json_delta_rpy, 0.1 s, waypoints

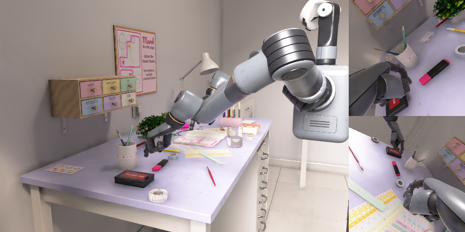R 505 38 112, 0 0 -100, 55 83 0, 0, tips 37 80 93, 30 111 120, 6 40 66, -13 37 61. L 500 376 68, 0 -1 -100, -99 -13 0, 0, tips 36 -77 94, 30 -110 120, 6 -40 65, -13 -37 59. Base. Camera -32 1160 376, 51 -84 -17, -86 -52 -2

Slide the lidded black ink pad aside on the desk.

{"right": {"position": {"x": -0.2, "y": 0.6, "z": -0.3}, "rotation": {"roll": 0.1, "pitch": 0.0, "yaw": 0.6}, "thumb": {"thumb_x": -1.4, "thumb_y": -1.9, "thumb_z": 0.4}, "index": {"index_x": 0.3, "index_y": -1.1, "index_z": 0.7}, "middle": {"middle_x": 0.0, "middle_y": 0.1, "middle_z": -1.7}, "ring": {"ring_x": 0.1, "ring_y": 0.7, "ring_z": -2.1}}, "left": {"position": {"x": 0.0, "y": -0.1, "z": -0.2}, "thumb": {"thumb_x": 0.1, "thumb_y": -0.1, "thumb_z": 0.0}, "index": {"index_x": 0.4, "index_y": 0.1, "index_z": 0.1}, "middle": {"middle_x": 0.0, "middle_y": 0.0, "middle_z": -0.1}, "ring": {"ring_x": 0.2, "ring_y": 0.3, "ring_z": -0.2}}}
